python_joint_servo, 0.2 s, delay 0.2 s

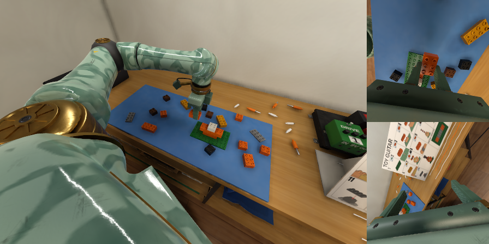R joints 77 117 -38 138 -89 70 -136, 385 -378 298, 64 19 -74, -36 -78 -51, 110. L joints 103 63 -93 117 122 -106 21, 458 290 95, 1 1 -100, 92 38 1, 31. Torso joints 236. Base. Head 47 49. Camera 163 57 467, 44 48 -75, 74 -68 0
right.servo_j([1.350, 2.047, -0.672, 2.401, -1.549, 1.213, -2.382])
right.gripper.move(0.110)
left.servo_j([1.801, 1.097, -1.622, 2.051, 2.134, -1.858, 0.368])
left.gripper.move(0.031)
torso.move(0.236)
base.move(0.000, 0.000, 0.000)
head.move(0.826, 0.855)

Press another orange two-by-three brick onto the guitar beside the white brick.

right.servo_j([1.352, 2.048, -0.671, 2.401, -1.547, 1.214, -2.384])
left.servo_j([1.793, 0.986, -1.630, 2.065, 2.125, -1.844, 0.455])
left.gripper.move(0.021)
